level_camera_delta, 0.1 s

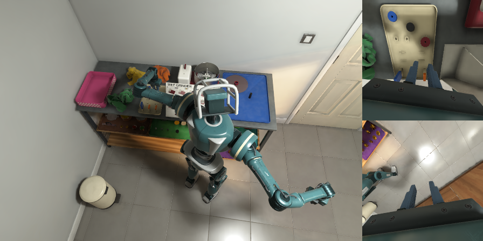R 717 1430 295, 0 100 0, 80 0 -59, 33. L -267 1422 1186, -1 100 0, 93 1 -36, 24. Base. Camera 1578, -4 85 52, 100 4 0

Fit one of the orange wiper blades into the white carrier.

R500500500 L498531452500488500500 B500500500
